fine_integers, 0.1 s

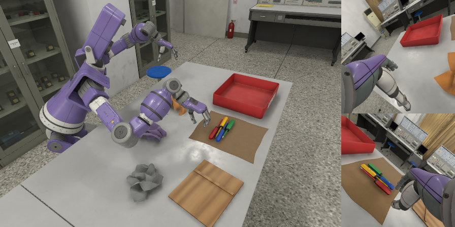R 572 -421 903, 11 -7 -99, 83 -55 14, 34, tips 15 22 124, 21 71 125, 4 71 125, -12 72 121. L 551 139 1003, 0 0 -100, -100 0 0, 96, tips 15 12 123, 21 -106 124, 4 -106 125, -12 -107 122. Base. Camera 265 -1184 1543, 17 79 -59, 97 -24 -4
57154,-42059,90268,26606,14285,995,3362,1478,2225,12444,2103,7063,12524,387,7110,12513,-1213,7186,12145,55098,13904,100254,22212,-22214,-12,9600,1513,1203,12308,2107,-10569,12422,401,-10623,12529,-1250,-10688,12155,0,0,0

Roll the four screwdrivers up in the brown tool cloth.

58082,-41016,90268,26362,14752,1026,3379,1470,2235,12444,2097,7033,12517,392,7035,12480,-1211,7191,12142,55108,13897,100243,22202,-22216,-6,9600,1513,1203,12308,2107,-10569,12422,401,-10623,12529,-1250,-10688,12155,430,682,-273
